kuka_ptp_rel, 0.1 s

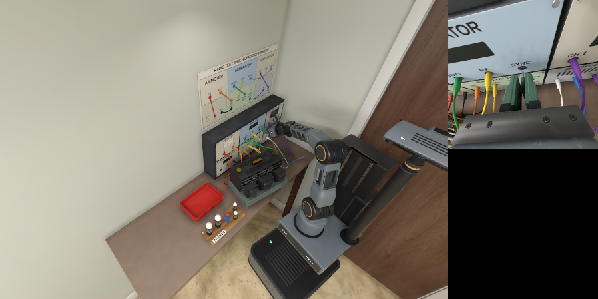R joints 110 7 110 71 28 93, -44 -523 198, 17 -83 -53, -98 -20 0, 10. Torso joints 365. Base. Camera 773 238 1039, -41 -61 -68, -84 55 1

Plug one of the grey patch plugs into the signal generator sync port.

PTP_REL {A1 -0.09, A2 0.07, A3 -0.19, A4 -0.70, A5 -0.04, A6 0.68}
GRIP(0.0)
